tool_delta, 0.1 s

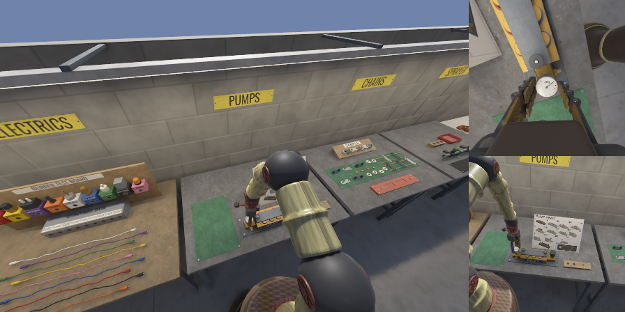R 93 957 434, 1 100 0, -1 0 -100, 50. Base. Camera 1058, 0 69 72, 100 0 0

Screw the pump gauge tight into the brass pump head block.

R498500501500499560510 B500500500
